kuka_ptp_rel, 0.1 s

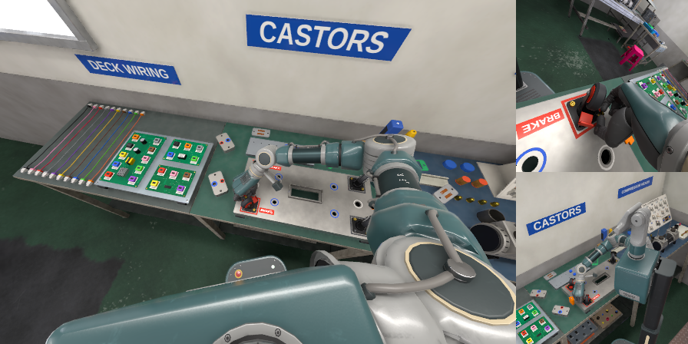R joints 60 39 -97 97 100 -46 -62, 389 -6 52, -8 1 -100, -27 96 3, 1, tips 18 34 107, 18 57 108, 6 44 71, -10 41 64, -21 39 57. Torso joints 794. Base. Head -10 60. Camera 126 -9 718, 49 -9 -87, -17 -98 0

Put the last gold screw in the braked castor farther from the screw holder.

PTP_REL {A1 -0.08, A2 -0.07, A3 0.02, A4 -0.14, A5 0.01, A6 0.01, A7 -0.10}
GRIP(0.5)
